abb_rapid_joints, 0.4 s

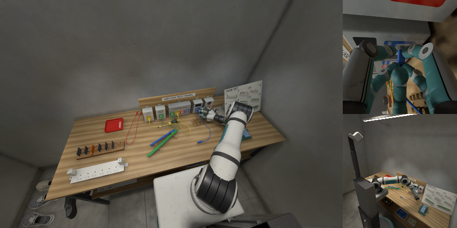R joints 45 77 74 94 74 77, 678 -274 60, 81 55 -20, -52 53 -67, 25, tips 0 -23 147, 19 -7 147, -1 17 145, 12 -17 94, -12 4 143. Torso joints 784. Base. Head -14 49. Camera 13 165 878, 64 -16 -75, -24 -97 0
MoveAbsJ [44.7,76.9,73.7,93.9,74.4,77.2], vmax, fine, tool0;
g_MoveTo 24.7;
Set_thumb [0.0,-22.6,146.5];
Set_index [19.2,-6.5,146.6];
Set_middle [-0.7,17.3,145.0];
Set_ring [12.4,-17.0,93.6];
Set_little [-11.9,4.4,143.4];
Set_torso [784.0];
Set_base [0.0,0.0,0.0];
Set_head [-13.9,48.7];

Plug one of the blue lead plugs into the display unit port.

MoveAbsJ [43.6,77.7,71.4,95.3,73.4,78.1], vmax, fine, tool0;
g_MoveTo 13.4;
Set_thumb [0.0,-22.5,146.5];
Set_index [19.1,-6.4,146.6];
Set_middle [-1.7,7.3,141.0];
Set_ring [12.4,-17.1,93.3];
Set_little [0.4,2.5,137.4];
Set_head [-13.8,48.7];
